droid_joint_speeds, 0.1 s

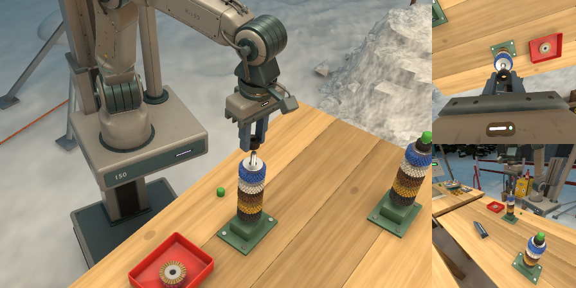R joints 9 16 31 85 -8 81 -167, 523 129 283, -1 0 -100, 16 -99 0, 30. Torso joints 417. Camera 1070 -262 869, -65 37 -67, 49 87 0

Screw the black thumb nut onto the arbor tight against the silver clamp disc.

[-0.01, 0.03, 0.00, 0.03, -0.01, -0.05, 0.01, 1.00, 0.000]
